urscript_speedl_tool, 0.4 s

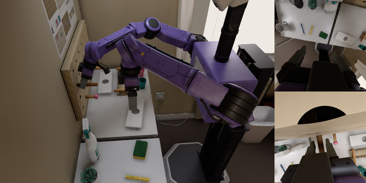R -291 667 808, -42 91 -3, -7 0 100, 37. L -29 536 564, 0 100 0, -7 0 100, 94. Base. Camera 1723, -1 67 74, 100 2 0

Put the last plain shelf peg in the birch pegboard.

speedl(in_tool([-0.057, 0.104, -0.091, 0.00, 0.00, 0.00]), a=5) # right
rq_move(156) # right
speedl(in_tool([0.000, 0.000, 0.000, 0.00, 0.00, 0.00]), a=5) # left
rq_move(0) # left
set_base([0.000, 0.000, 0.000])
